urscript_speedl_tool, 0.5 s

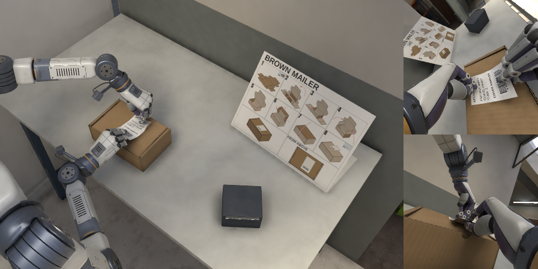R -257 1117 880, 54 46 70, 43 -87 24, 0, tips 17 41 124, 18 52 126, 6 45 63, -10 43 56, -22 42 51. L -203 1123 949, 1 100 0, -93 1 37, 0, tips 15 -54 119, 23 -47 124, 5 -40 118, -10 -43 57, -22 -42 52. Base. Camera 1219, 0 79 62, 100 0 0

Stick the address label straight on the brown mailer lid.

speedl(in_tool([0.002, 0.009, -0.008, 0.00, 0.00, 0.00]), a=5) # right
rq_move(225) # right
set_thumb([-0.005, -0.032, 0.001]) # right
set_index([-0.003, 0.026, 0.001]) # right
set_middle([0.000, -0.003, 0.015]) # right
set_ring([0.000, -0.005, 0.012]) # right
set_little([0.000, -0.002, 0.009]) # right
speedl(in_tool([0.000, 0.000, 0.000, 0.00, 0.00, 0.00]), a=5) # left
rq_move(255) # left
set_thumb([-0.008, 0.045, 0.021]) # left
set_index([0.009, -0.021, 0.011]) # left
set_middle([-0.001, -0.020, 0.014]) # left
set_ring([-0.002, -0.002, -0.004]) # left
set_little([-0.001, -0.001, -0.003]) # left
set_base([0.000, 0.000, 0.000])
